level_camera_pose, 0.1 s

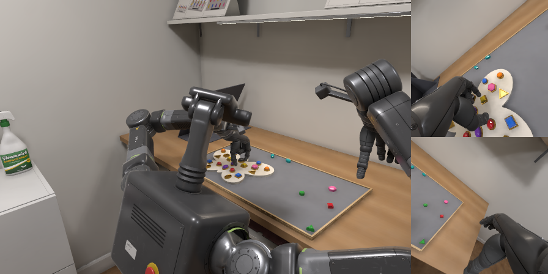R 352 317 598, 0 100 0, 77 0 63, 96, tips 15 -12 123, 21 106 124, 4 106 125, -13 107 122, -28 104 102. L 105 507 1046, 0 100 0, -75 0 -66, 25, tips 15 -20 124, 16 -76 125, 6 -44 74, -10 -40 66, -21 -39 60. Base. Camera 561, -2 36 93, 100 6 0
R588579399500600500577500563096t500500500i500500500m500500500r500500500l500500500 L526627512500600500425500434025t500500500i500500500m500500500r500500500l500500500 B500500500

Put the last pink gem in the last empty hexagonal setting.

L531622509500600500426500432025t500501500i499501500l500500499
